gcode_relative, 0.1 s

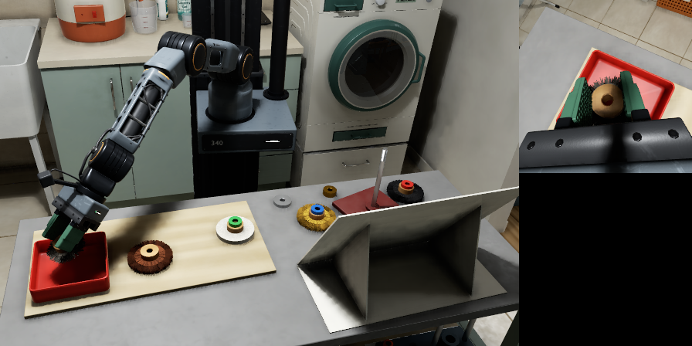R 689 -394 114, 53 -56 -63, -73 -69 1, 36. Camera 1489 -114 814, -82 12 -57, 12 99 4

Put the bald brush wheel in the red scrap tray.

G91 G1 X0.0 Y0.0 Z0.0 A0.0 B0.0 C0.0 S0.0
